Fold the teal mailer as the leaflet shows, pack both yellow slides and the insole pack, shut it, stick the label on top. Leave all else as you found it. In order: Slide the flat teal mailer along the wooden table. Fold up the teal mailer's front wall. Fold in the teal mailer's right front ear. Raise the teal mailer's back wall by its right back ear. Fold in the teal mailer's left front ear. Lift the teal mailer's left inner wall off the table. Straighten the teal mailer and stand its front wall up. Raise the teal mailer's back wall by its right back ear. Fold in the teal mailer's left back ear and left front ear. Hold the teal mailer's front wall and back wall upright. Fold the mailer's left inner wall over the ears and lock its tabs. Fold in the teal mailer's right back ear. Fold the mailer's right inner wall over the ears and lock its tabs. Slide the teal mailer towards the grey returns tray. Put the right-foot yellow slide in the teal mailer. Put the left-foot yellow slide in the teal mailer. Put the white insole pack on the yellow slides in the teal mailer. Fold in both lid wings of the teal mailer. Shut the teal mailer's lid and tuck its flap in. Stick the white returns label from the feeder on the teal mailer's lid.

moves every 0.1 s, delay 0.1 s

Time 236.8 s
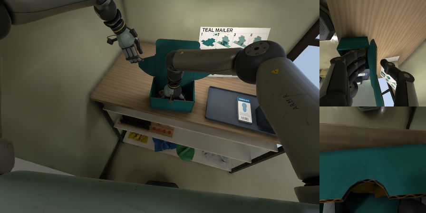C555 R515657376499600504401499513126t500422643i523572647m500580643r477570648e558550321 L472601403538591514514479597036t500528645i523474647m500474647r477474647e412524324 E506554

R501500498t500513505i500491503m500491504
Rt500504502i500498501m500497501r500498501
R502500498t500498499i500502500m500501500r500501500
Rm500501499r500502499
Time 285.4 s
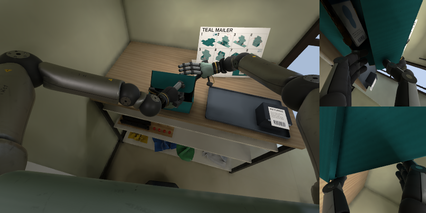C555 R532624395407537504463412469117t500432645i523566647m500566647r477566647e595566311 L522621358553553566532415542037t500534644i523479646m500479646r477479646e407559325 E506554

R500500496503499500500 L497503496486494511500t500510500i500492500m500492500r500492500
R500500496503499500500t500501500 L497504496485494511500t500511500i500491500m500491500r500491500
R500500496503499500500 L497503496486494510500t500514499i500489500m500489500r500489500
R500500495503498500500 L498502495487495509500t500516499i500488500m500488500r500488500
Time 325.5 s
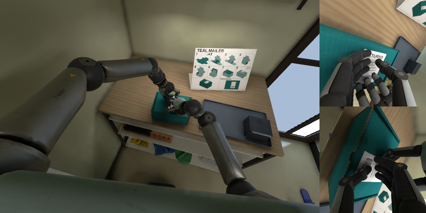C555 R521666374475577559469436570006t500488644i523512646m500512647r477512646e568633258 L520667389547588506588453508010t500515645i523488646m500488647r477486647e443567331 E506554

R500502499
R500503499t500496501
R500505499t500495502
R500505500
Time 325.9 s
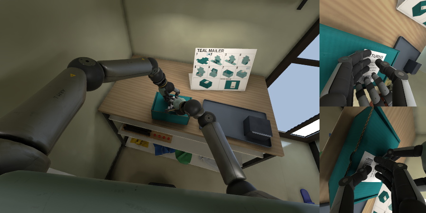C555 R521667374475577559469436570006t500489644i523512646m500512647r477512646e568633257 L520666389547588506588453508010t500515645i523488646m500488647r477486647e443567331 E506554

R500506500t500493503 Li500497501r500504498
Rt500492503
R500506500t500491504
Rt500489504 Lm500496501r500505498
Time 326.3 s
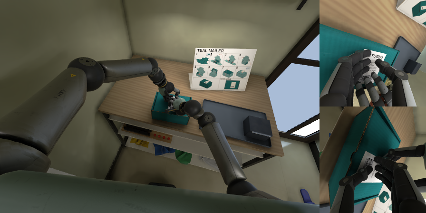C555 R521667374475577559469436570004t500491643i523512646m500512647r477512646e568633258 L520667389547588506588453507010t500515645i523488647m500488647r477486647e444568331 E506554

Rt500488505 Li500496501
R499505500t500487505
Rt500486505
Rt500485505 Lt500502500i500494501m500494501r500503498
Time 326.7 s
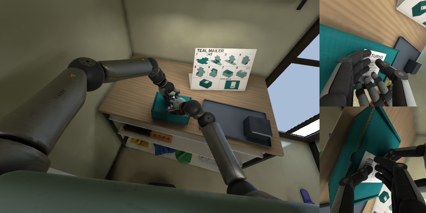C555 R521667374475577559470436570004t500491643i523512646m500512647r477512646e568633258 L520667389547588507588453507010t500515645i523487646m500487646r477486647e444568331 E506554

Rt500484506 L500497499t500505500i500489501m500489500r500499498
Rt500483506 L501495499t500508500i500485501m500485500r500495498
Rt500483506 L501493499t500507500i500485501m500485500r500495498
Rt500482506 L500492499500499500500i500487501m500487501r500496498
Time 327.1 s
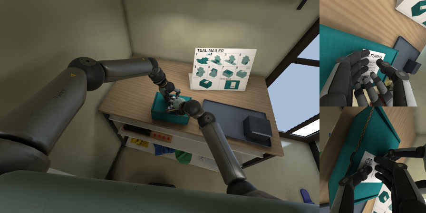C555 R520667374475577559469436570005t500490643i523512646m500512647r477512646e568633258 L521666389547588507588453507019t500519645i523482646m500482646r477482647e444567331 E506554

L499491500i500490501
Rt500481506 L498491500r500502497
L499490500i500496500m500498501r500505497
Rt500481505 L500489500i500499501m500500501r500508497
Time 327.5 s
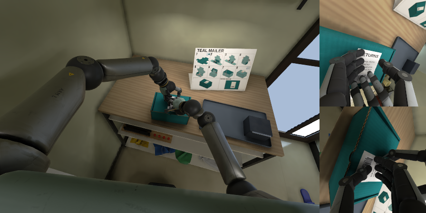C555 R520667374474576559470436570006t500489644i523512646m500512647r477512646e568633258 L522664389547588508588452508034t500523645i523472647m500471646r477472648e443566331 E506554

Rt500480505 L500489500i500501500m500502501r500510496
Li500506500m500505500r500512496
Rt500480505 Li500507499m500505500r500514496
Lm500505500r500514496
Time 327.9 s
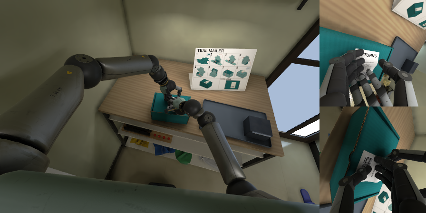C555 R520666375474576559470435570006t500488644i523512646m500512647r477512646e568633258 L522662389547588508588452508032t500523645i523471647m500474647r477471647e442565331 E506554

Li500504500r500515496
R501508497 Li500502500r500515496
L501498501r500515496
R500507497t500479505 L501501500r500516496
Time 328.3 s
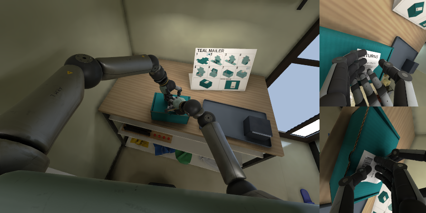C555 R520666375474576559470435570006t500488644i523512646m500512647r477512646e568633258 L521663389547588507588453508028t500523645i523477647m500478647r477474647e443565331 E506554

R500506497 L501504499501500500500
R499506497 L500506498m500499500r500515496
R499505496 L499506497
L497505497r500497501
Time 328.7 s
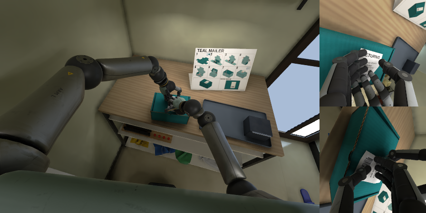C555 R520666375475576560470435570007t500487644i523512646m500512647r477512646e568633258 L521664389547588508588453507026t500523645i523478647m500479647r477485644e443566331 E506554

R499506497 L495502497500499499500r500490503
Rt500482504 L495501498
R499506497499500500500 L494499499500500500500r500493502
L495498499m500498500
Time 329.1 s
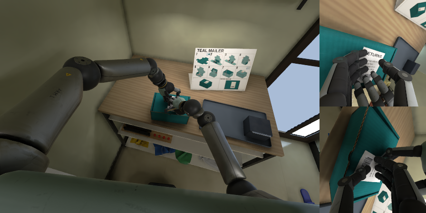C555 R520666375475576560470435570008t500486645i523512646m500512647r477512646e568633258 L520666388547588508587452508026t500523645i523479646m500479646r477481645e440567331 E506554

Rt500483504 L496497498m500497501
Rt500484504 L495497498r500498501
L494497498r500498501
Rt500485504 L495497499m500496500
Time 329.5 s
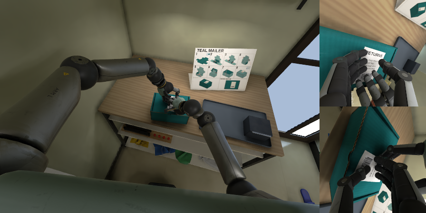C555 R520666374474576560470435570009t500486644i523512646m500512647r477512646e567633258 L518665388547588508587452508026t500523645i523478646m500479647r477479646e438566331 E506554

Lm500496500r500499500
Rt500486504 Lm500496500
hold
R501507498t500487504 Lm500496500
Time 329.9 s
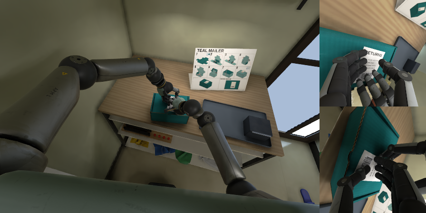C555 R520666374474576559470435570009t500485644i523512646m500512647r477512646e567633258 L518665388548588508587452508027t500523645i523478646m500479647r477478647e438566331 E506554

R501509498
R501511498t500488504
R501511499
R501511499 Lm500496500
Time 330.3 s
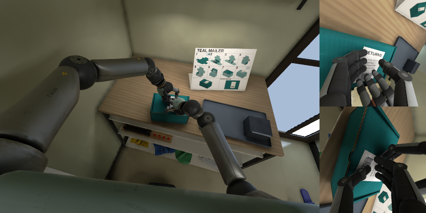C555 R520666374474576560470435570007t500487644i523512646m500512647r477512646e568633258 L518665388548588508587452508027t500523645i523478646m500478647r477478647e438566331 E506554

hold
R500511500t500485506
Rt500484506
L497499500
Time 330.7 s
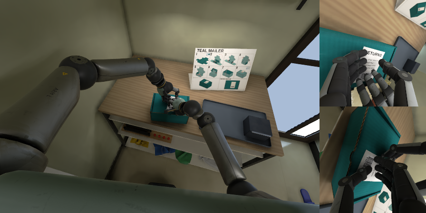C554 R520667374474576559470435570005t500490643i523512646m500512647r477512646e568633258 L518665388548588508587452507028t500523645i523478646m500478647r477478647e438566332 E506554

Rt500482506
Rt500481507
L497499500
Rt500480507 L496499501
Rt500479507 L494499503
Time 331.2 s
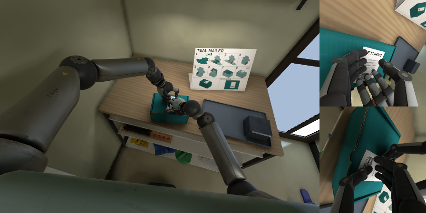C554 R520667374474576559470435570004t500490643i523512646m500512647r477512646e568633258 L518665389548588508587452507028t500523645i523478646m500478647r477478647e438566332 E506554

L493499504
Rt500479506 L493498503
Rt500478506 L493498503501499500500
L493499504
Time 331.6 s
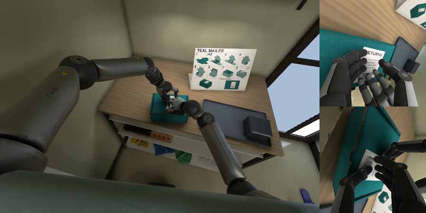C555 R520667375474576560470435570004t500490644i523512646m500512647r477512646e568633258 L517665389548587508587452508027t500523645i523478646m500479646r477478646e438566331 E506554

Rt500477506 L492499505
L496499503m500501500
Rt500476506
hold
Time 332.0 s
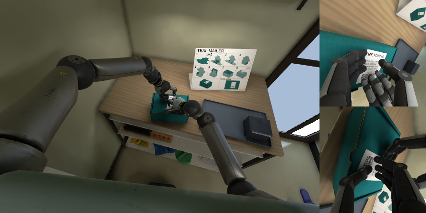C554 R520667375474576560470435570005t500490644i523512646m500512647r477512646e568633258 L514664391548587509587452508030t500523645i523478646m500476647r477478646e437566332 E506554

Rt500476506
Rt500475506 Lm500501500
L500499500
hold
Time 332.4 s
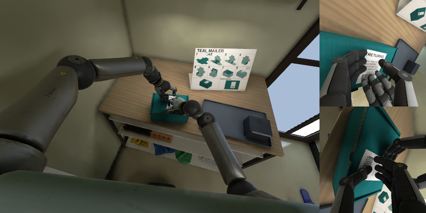C554 R520667375474576560470435570005t500490644i523512646m500512647r477512646e568633258 L515664391548588509587452508028t500523645i523478646m500477647r477478646e437566332 E506554

Rt500475505
Rt500474505 L501500500
hold
Rt500474506
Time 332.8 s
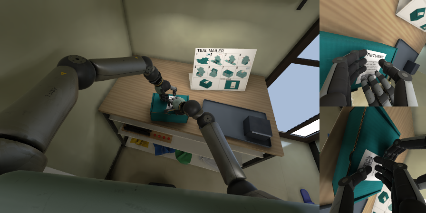C555 R520667375474576560470435570006t500489643i523512646m500512647r477512646e568633258 L515664391548588509587452508028t500523645i523478646m500478647r477478646e437566331 E506554

hold
Lt500499500i500501500m500501500r500501500
R501507496 L498496500t500495500i500504500m500504500r500504500
R502504494 L496493500i500505500m500505500r500505500
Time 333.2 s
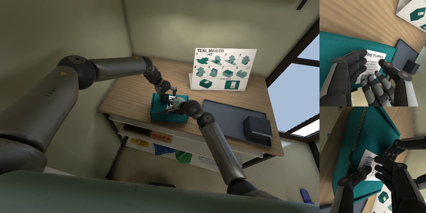C555 R520667375474576560470435570006t500489643i523512646m500512647r477512646e568633258 L515664391548588509587452508027t500523645i523479646m500478647r477478646e437566331 E506554

R502501493 L495491500t500495500i500505500m500505500
R502500493t500476506 L495491499t500495500i500505500m500505500r500505500
R501502494t500479505 L496490499t500495500i500505500m500505500r500505500
R501504496t500482504 L496491499t500498500i500501500m500501500r500501500
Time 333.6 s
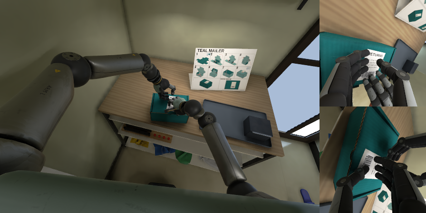C555 R520665373474576560470435570013t500481646i523512646m500512647r477512646e568633257 L513661391548587509587452508016t500517645i523484647m500484647r477484646e435564331 E506554

Rt500485503 L497494499t500493498i500503499m500504499r500503499
Rt500486503 Lt500499500i500501500m500501500r500502500
Rt500488503 L500499499t500496498i500502499m500502499
Rt500489503 Lt500501501i500499501m500500501r500499501
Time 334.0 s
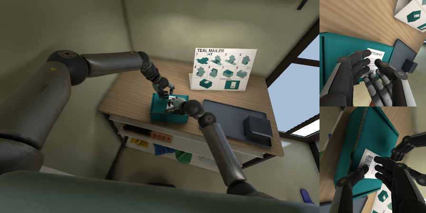C555 R520665373474576560470435570013t500481646i523512646m500512647r477512646e568633256 L512659391548588509587452508009t500513644i523487646m500487646r477487646e433562331 E506554

R501505497t500490503 Li500500501r500500501
Rt500492503 Lt500502501i500500501
Lr500501500
Rt500493502
Rt500493502
Rt500494502
Rt500494502
Rt500495502
R500501498
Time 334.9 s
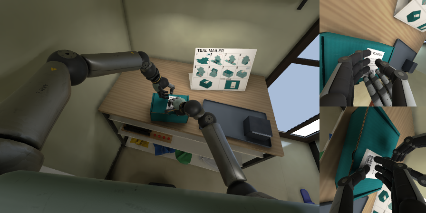C555 R520665373475576559470436570010t500484646i523512646m500512647r477512646e568633256 L512659391548588509587452508010t500515645i523487647m500487647r477487647e433562331 E506554

R501495496t500495501
R505487495t500496501
R515480493t500499500 L500499498
R525476491t500504498
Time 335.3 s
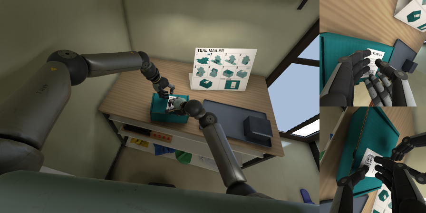C555 R521663371475577559470436570014t500481647i523512646m500512647r477512646e567634255 L512659391548588509587452508010t500515645i523487647m500487647r477487647e433562331 E506554

R536474490t500505498
R542475490501503500500t500501498i500503500m500503500r500504500 L500499498500499500500
R542480490502510500500t500496499i500507500m500507500r500507500 L500499498500496500500
R540484491504516500500t500492500i500510500m500510500r500510500 L500499497499491500500
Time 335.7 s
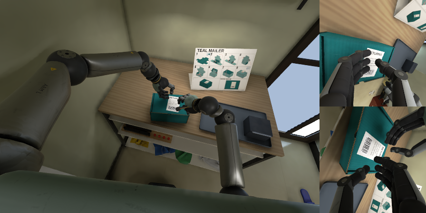C555 R535653368475576560471435570011t500484645i523512646m500513647r477512646e560635253 L512659391547588509587452508010t500515645i523487647m500487647r477487647e432562331 E506554

R540486491505520500500t500489500i500512500m500511500r500511500 L501498496499485499500
R539488490505522500500t500488500i500512500m500512500r500512500 L501497495499480500500
R538488490506522500500t500487500i500512500m500512500r500512500 L501496495499477500500
R538489491506522500500i500509500r500509500 L502497496498477500500
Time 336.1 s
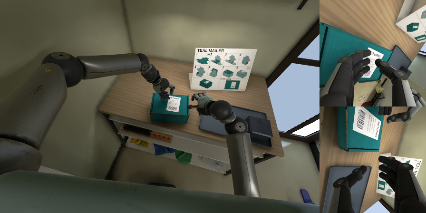C555 R553647365494572569491431572032t500475645i523524646m500524647r477524646e573635243 L512658390545588518583452527010t500515645i523487647m500487647r477487647e428563330 E506554

R539490492506522501500 L503500498498477500500
R535491493505520501500 L505501499499477500500
R524493495504513500500 L506502498499478499500
R512496497502507500500 L506503499500478499500
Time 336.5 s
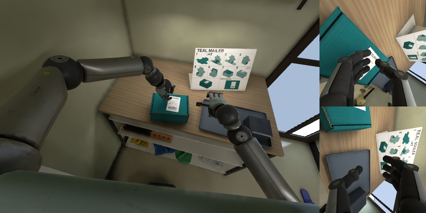C555 R569642362516566573513425565049t500466645i523533646m500532647r477532646e602624241 L513658389536588530569453555010t500515645i523487647m500487647r477487647e428566330 E506554

R503498498501503500500 L507504499500477500500
L509504500500477500500
L510505501500477500500
L510506502500477500500
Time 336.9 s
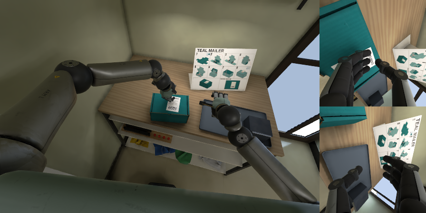C555 R573641361520565573517424562050t500465645i523533646m500533647r477533646e608620243 L517660390525588540546453575010t500515645i523487647m500487647r477487647e435570330 E506554

L510506502500477500500
L508505501500481500500
R499499499 L504501500500490500500
L500500499
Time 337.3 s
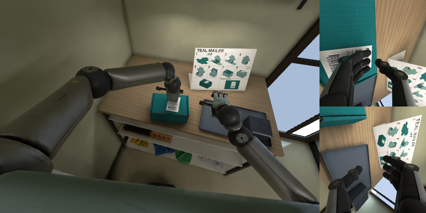C555 R573641361520565573517424562050t500465645i523533646m500533647r477533646e608620243 L520663391511588546520453586010t500515645i523487647m500487647r477487647e447574329 E506554

hold
hold
hold
hold
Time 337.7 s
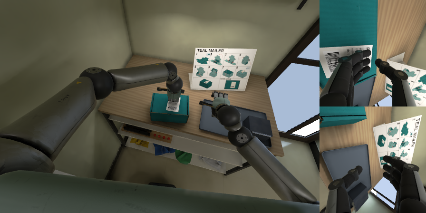C555 R573641361520565573517424562050t500465645i523533646m500533647r477533646e608620243 L521663392510588546518453586010t500515645i523487647m500487647r477487647e449575328 E506554

L499498499
L498498499
hold
hold
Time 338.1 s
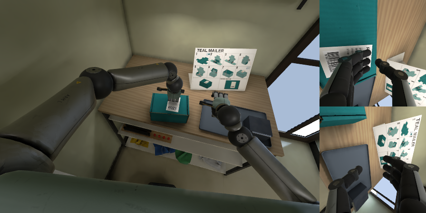C555 R573641361520565573517424562050t500465645i523533646m500533647r477533646e608620243 L521663392510588546518453586010t500515645i523487647m500487647r477487647e448575328 E506554

hold
L500505498
L501511497500499500500
L500511497
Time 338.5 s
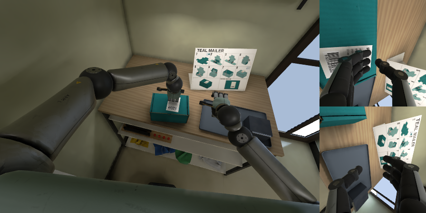C555 R573641361520565573517424562050t500465645i523533646m500533647r477533646e608620243 L521663392510588546518453586010t500515645i523487647m500487647r477487647e449575328 E506554

L500507498
L499505499
L499506499m500499500
L499506500r500498500
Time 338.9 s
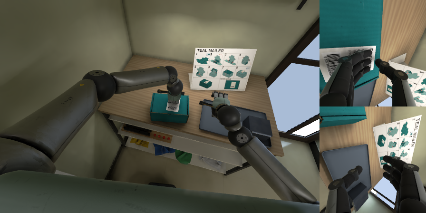C555 R573641361520565574517424562050t500465645i523533646m500533647r477533646e608620244 L521667391509588547517453586009t500515645i523489646m500489646r477488646e450577328 E506554

L499506500i500497501m500497501
Li500495501
Lm500495502r500496502
L499504500i500494502
L498501499i500493503m500494502r500495502
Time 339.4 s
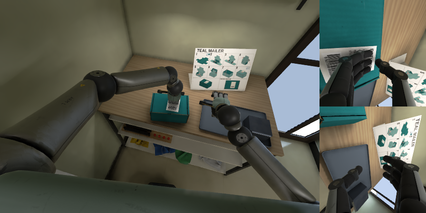C554 R573641362520565574517424562050t500465645i523533646m500533647r477533646e608621244 L521667392509588546517453586007t500515645i523490645m500490645r477489645e451577328 E506554

L498497498r500495502
L498493496i500493503m500494502r500495502
L498491495
L498493497i500499500m500501500r500501500
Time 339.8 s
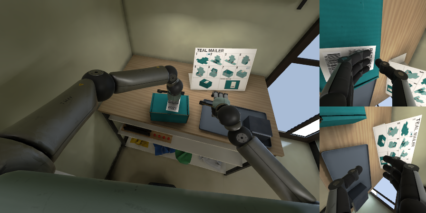C555 R573641361520565573517424563050t500465645i523533646m500533647r477533646e608620243 L521666390509588546517453587012t500515645i523485647m500485647r477485647e449576328 E506554

L498496498i500503499
Lm500503499r500503499
Li500503499
L499499497
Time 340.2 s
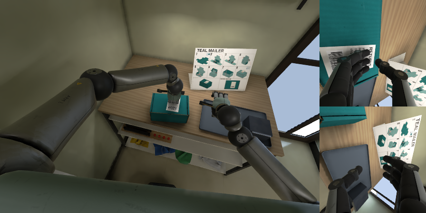C555 R573641361520565573517424562050t500465645i523533646m500533647r477533646e608620243 L521664390509588546517453586011t500515645i523485647m500486647r477486647e448576328 E506554

L496500486
L494502475
L495505478
L496509487
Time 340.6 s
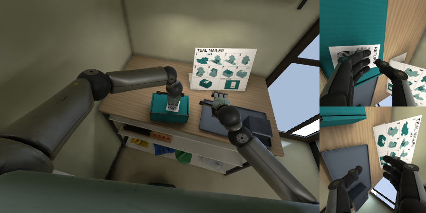C555 R573641361520565573517424563050t500465645i523533646m500533647r477533646e608620243 L520665385510588546517453586011t500515645i523486647m500486647r477487647e445577328 E506554

L498510495
L499508499
hold
R499500500 L499506501r500498501
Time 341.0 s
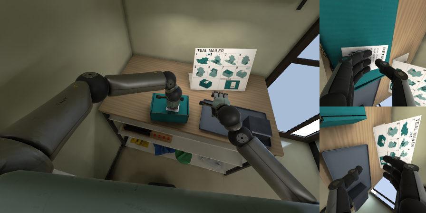C554 R573641362520565574517424562050t500465645i523533646m500533647r477533646e608620244 L520667382510588547517452586008t500515645i523489645m500489645r477489646e444579328 E506554

Li500496502m500497502r500497501
Li500495502m500496502r500496502
L499504501r500495502
L499499500i500494503m500495503
L498494497i500494503m500494503r500495502
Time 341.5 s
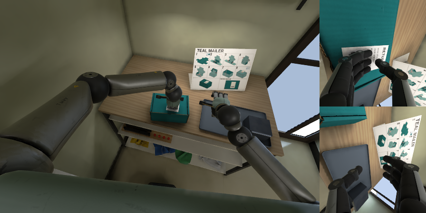C554 R573641362520565574517424562050t500465645i523533646m500533647r477533646e608620244 L520667382509588546517453587008t500515645i523489645m500489646r477489646e444579328 E506554

L497492489i500494502r500495502
L495493482i500496501m500497501r500499500
L495497479i500501499m500501499r500501499
L495502480i500503499m500503499r500502499
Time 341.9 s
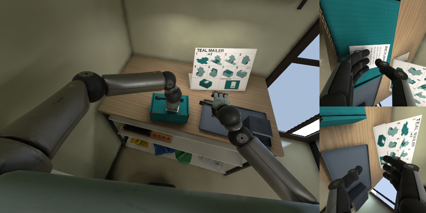C555 R573641361520565573517424563050t500465645i523533646m500533647r477533646e608620243 L518665376510588546517453586013t500515645i523483648m500484648r477485647e441578328 E506554

L496506488
L498509495m500502499r500501500
L499508499
L499508499m500499500
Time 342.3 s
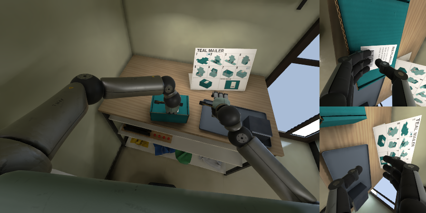C555 R573641361520565573517424562050t500465645i523533646m500533647r477533646e608620243 L518667373510588546517453586009t500515645i523488646m500489646r477488646e440580327 E506554

hold
Lm500496501
Li500495502m500495502r500496502
Li500494502m500494502
